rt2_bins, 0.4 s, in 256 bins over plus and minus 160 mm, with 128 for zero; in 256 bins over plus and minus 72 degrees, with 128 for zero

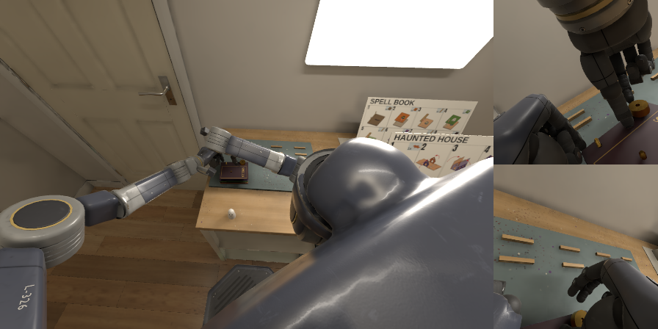R 462 -340 68, 0 0 -100, 18 -98 0, 36, tips 15 22 125, 24 72 126, 6 73 126, -10 40 66, -22 39 60. L 523 -282 54, 1 -49 -87, -50 75 -43, 0, tips 21 -44 80, 18 -47 124, 6 -43 74, -10 -40 66, -22 -39 60. Base. Head -41 52. Camera 91 -52 628, 46 -41 -79, -66 -75 0

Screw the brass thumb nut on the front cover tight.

0 127 128 129 128 128 128 159 128 128 128 128 128 128 128 128 128 128 128 128 128 128 128 125 125 128 128 128 128 254 128 128 128 128 128 128 128 128 128 128 128 128 128 128 128 128 128 128 128 128
